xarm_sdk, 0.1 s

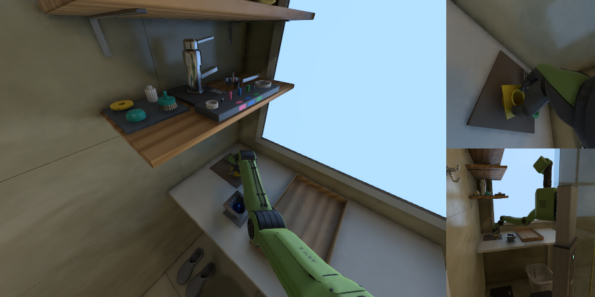R 720 -69 56, 17 -23 -96, 84 54 2, 25, tips 15 17 124, 15 72 125, 7 44 69, -10 40 61. Base. Camera 135 1 681, 78 1 -63, 1 -100 0
arm.set_servo_cartesian([719.8, -69.1, 56.1, 178.9, 16.3, 122.3])
arm.set_gripper_position(225)
arm.move_thumb(14.6, 17.4, 124.2)
arm.move_index(14.6, 72.0, 125.2)
arm.move_middle(6.6, 43.5, 69.2)
arm.move_ring(-10.1, 40.5, 61.0)
base.move(0.0, 0.0, 0.0)

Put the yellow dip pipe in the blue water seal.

arm.set_servo_cartesian([718.8, -69.2, 55.0, 179.0, 16.3, 122.3])
arm.set_gripper_position(91)
arm.move_thumb(16.6, 24.4, 123.2)
arm.move_index(15.1, 65.4, 123.9)
arm.move_middle(6.6, 43.5, 65.7)
arm.move_ring(-10.1, 41.5, 58.6)
